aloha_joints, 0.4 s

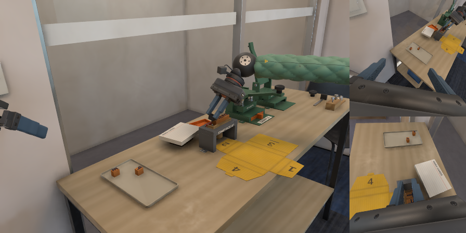R joints 93 56 -89 99 -55 65 -74, 800 -219 136, 0 67 -74, 94 25 23, 21. L joints 37 57 5 131 -92 91 6, 614 364 300, 59 -50 -63, -67 -74 -4, 110. Torso joints 503. Camera 99 313 478, 82 -44 -37, -49 -87 -4
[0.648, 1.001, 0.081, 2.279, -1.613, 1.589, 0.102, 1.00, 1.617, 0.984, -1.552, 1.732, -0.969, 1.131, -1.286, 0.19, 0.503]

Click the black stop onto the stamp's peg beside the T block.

[0.648, 1.001, 0.080, 2.279, -1.614, 1.588, 0.102, 1.00, 1.592, 0.996, -1.548, 1.745, -0.987, 1.093, -1.316, 0.00, 0.503]
